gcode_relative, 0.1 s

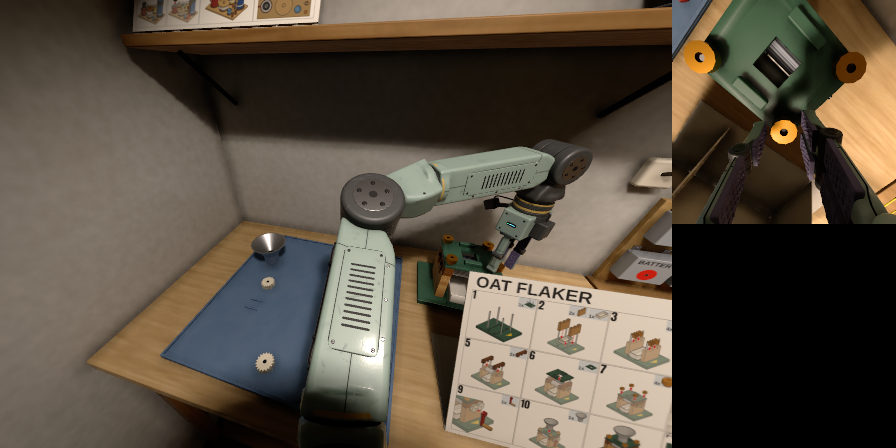R 653 -393 171, 0 0 -100, 47 -89 0, 36. Base. Camera 245 1 550, 83 1 -56, 1 -100 0

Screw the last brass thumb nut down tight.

G91 G1 X0.5 Y0.0 Z0.1 A0.0 B0.0 C-7.7 S21.2
